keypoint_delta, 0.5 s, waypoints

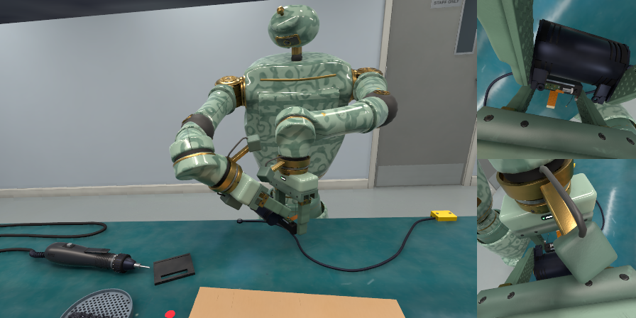R 57 278 522, 69 64 33, 43 -1 -90, 72. L 97 332 538, -5 100 -2, -46 0 89, 68. Camera 392, -2 31 95, 100 6 0

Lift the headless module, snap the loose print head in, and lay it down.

R499500500505500492496500510 L491493502503500489493499507
